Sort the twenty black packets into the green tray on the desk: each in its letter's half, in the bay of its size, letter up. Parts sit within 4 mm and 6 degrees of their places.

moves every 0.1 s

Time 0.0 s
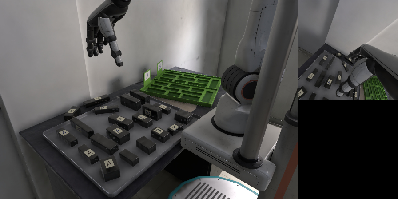C527 R457550426499600500429499570137t521485675i530648677m506649678r482650673l460647646e587486423

R501499501
Ri499500500m500498500
Ri497500500m500473498r500485502l500497502
Ri494500500m501437479r501441491l502469509
Ri493500499m502423446r502416458l509424494
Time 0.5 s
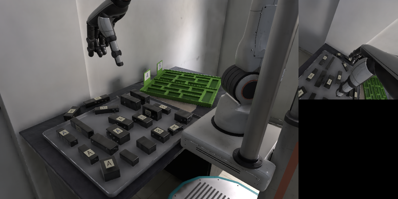C527 R457550426499600500429499570119t521485675i525648677m506600666r483608670l461627654e587486423

Rm503444439r503429424l511414454
Rm502477457r501468434l507445436
Rr501494465l501486451
Rm500498491l500502478
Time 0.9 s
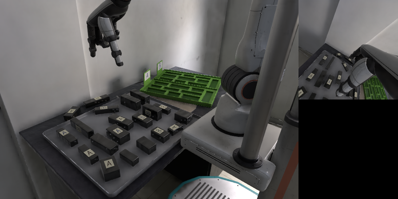C527 R457550426499600500429499570097t521484675i522643678m509562612r485557596l469555591e587486423

Rm500500493r501500497l501501492
R501500500
R501501500l501500498
R501502501
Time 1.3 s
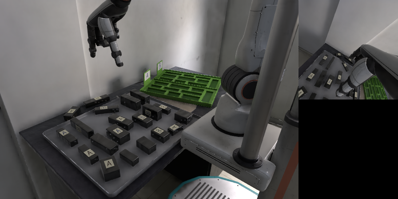C527 R457550425499600500429499570097t521484675i522643678m509562605r486557594l470555586e587486423

R501503501e500504500
R501503501e500506500
R501503501e500506500
R501502501e501503500
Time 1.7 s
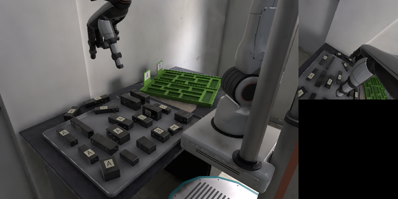C527 R457552426499600500429499570097t521484675i522643678m509562605r486557593l470555585e587488423

R501502500e501502500
R501501500e500502500
hold
hold
hold
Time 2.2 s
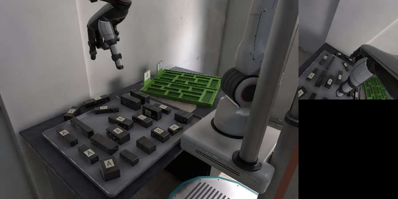C527 R457552426499600500429499570097t521484675i522643678m509562605r486557593l470555585e587488423

R505505501500503500500t500504501i499498500
R510512502500508500500t500509501i500492500
R518522503500515500500t500513501i500491500
R525532503500521500500t500513501i500493499
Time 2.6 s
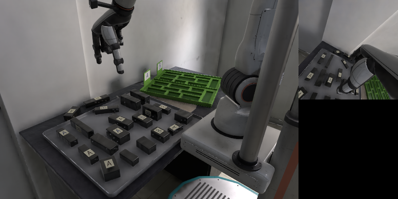C527 R461557426499600500438499578084t522493677i522634679m509562605r486557593l470555585e588488423

R530540503500525500500t500512500i500492499
R533544504500528499500t500512500i500490500
R534546504500529499500t500510500i500489500
R534546504500529499500t500511500i500488500
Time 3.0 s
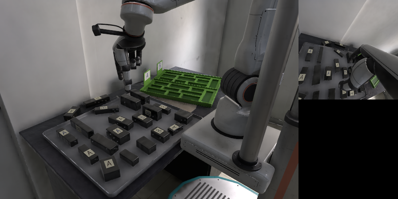C527 R474576427498600500473500596063t522508677i522623678m509562605r486557593l470555585e587488423

R535548504500530498500t500510500i500489500
R534546504500529498500t500510500i500489500
R535547504500529498500t500510500i500495500
R535546504500529498500t500509500i500495500
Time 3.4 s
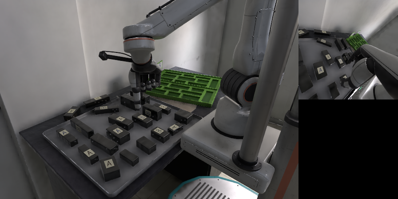C527 R487594429498600500511500599046t522519677i522610678m509562605r486557593l470555585e579488421

R534546504500529499500t500502499i500495499l500500499
R532544504500529499500t500512498i501482497m500500497r500501497l500500497
R529541504499526499500t500502500i500499500m500500501r500500501l500500499
R522535503499522499500t501512499i501491499m500500499r500500499l501500499
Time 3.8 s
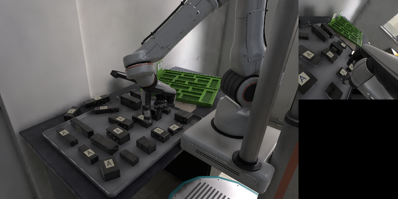C527 R502616430499600500555500583028t522531676i522598677m509562604r486557592l469556583e569489419

R513524502499515499500t500496501i499508501m500500502r500500502l501500501
R506514501499508499500
Rl500500501
R501501501
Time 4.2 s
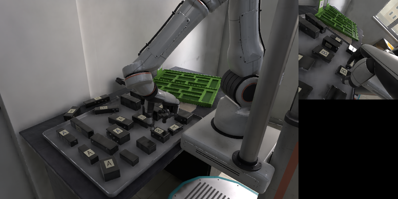C527 R506623430499600500568500574035t522528677i522606678m509562605r486557594l470555584e562490418

hold
R501499500500500500500
hold
R500500501
R501502502500500501500
R501504501501500501500
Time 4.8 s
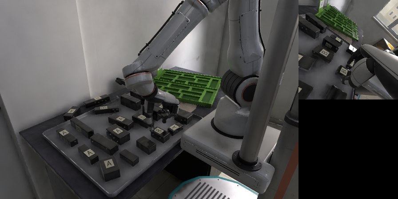C527 R505624431499600500568501574036t522527677i522606678m509562606r486557594l470555585e562490418

R501506501
R501508501
R501512501
R501516500
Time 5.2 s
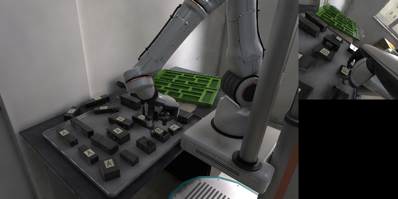C527 R506628431499600501567500574036t522527677i522606678m509562606r486557594l470555585e559491417

R501514500
R500509501
R500504501
hold
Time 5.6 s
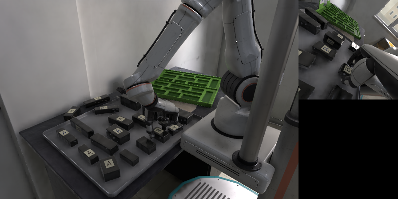C527 R505633431499600501568500574036t522527677i522606678m509562606r486557594l470555585e555492417

hold
hold
hold
R501499501
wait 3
Rt500507500i500495500
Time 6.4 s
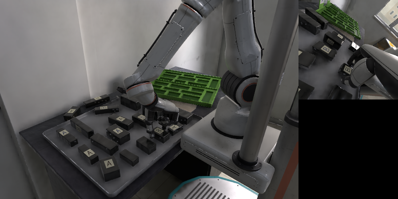C527 R505632431499600501567500574036t522527677i522606678m509562606r486557594l470555585e556492417

Rt500512500i500490500
Rt500506500i500489500
Rt500504500i500496500
Rt500505499i500495499
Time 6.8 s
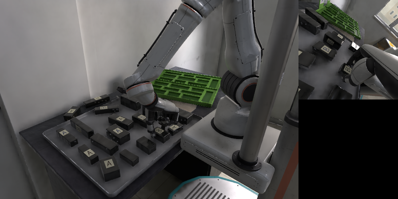C527 R505632431499600501567500574024t521534677i522598678m509562605r486557594l470555585e556492417

Rt501521495i502483496m500500496r500501497l501501497
Rt503534489i504469490r500500496l501501496
Rt503537488i505464488m500500495r500500496
R501497501t504537488i506463487m500500495r500500496l501501496
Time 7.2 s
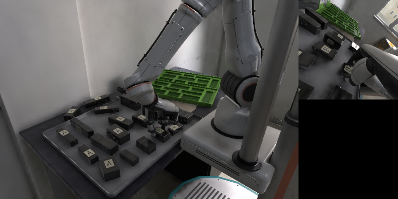C527 R505632431499600501567500574020t521538676i522598678m509562601r486557590l470556581e556492417

R501494501i506463487r500500496
R501488501m500500496r500501496l501501497
R501481500m500500496r500501496l500501497
R501476504500499500500
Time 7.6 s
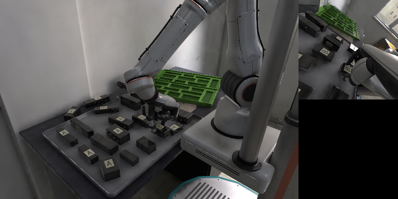C527 R506626431498600501567501574020t521538676i524597678m509562595r486558585l470558576e560491418

R503474512500498500500m500500496r499501496l500501497
R506476524500497500500m500500496r499501496l500501497
R510480536500497500500
R514486548500497499500i503464487m500501497r500502498l500501498
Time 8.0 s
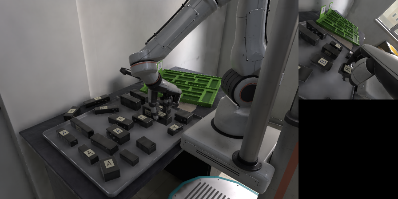C527 R509617443498600499564502577020t521538676i524597678m509562591r486559581l469559573e572489421

R516491559501497499500
R518494564501497499500
R518494564501497499500t505536488m500501500r499501499
R518494565502497499500t505535488i504466488m500501500
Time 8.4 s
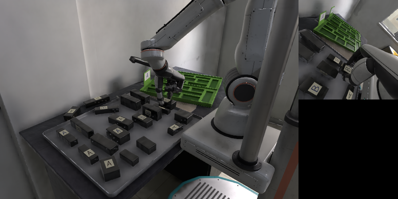C527 R515614467499600497561503580021t521538676i522597678m509563589r486560580l469560572e581488422

R518494564503497500500
R518494566503497500500t504534489i505467489
R518494564503497499500
R517496564503497499500t503533489
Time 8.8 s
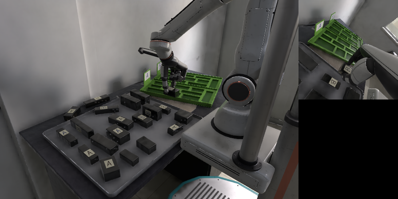C527 R523611498500600497556502583021t522538676i521597678m509564589r485561579l469560572e581488422

R518499566503497499500t503532490i505468490
R518502565503497499500i505469490
R518504565503497499500t503531490
R518506565503497500500
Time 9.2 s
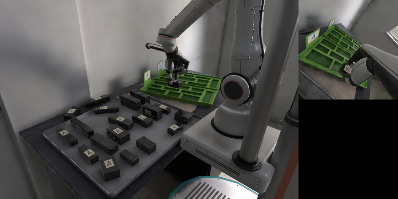C527 R530612523500600497553502585022t522538676i521597678m509564589r485561579l469560572e574489430

R517507565503497500500
R518507565502497499500
R518506565502497499500
R518506564503497500500
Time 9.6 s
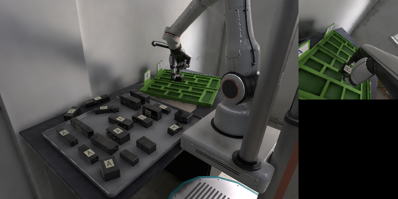C527 R538615554501600497548502588022t523538676i521597678m509564589r485561579l469560572e567493446

R517507563503497500500
R516510558503497499500t501531490
R513514549503497499500
R510517536502497500500
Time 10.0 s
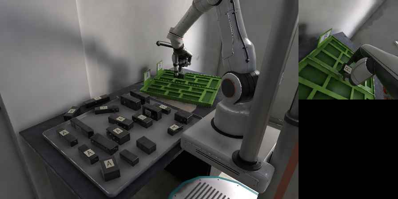C527 R544620577502600497544502590022t522538676i521597678m509564589r485561579l469560572e565500463

R506518523502498500500
R504516512503499500500
R500512504
R500507499
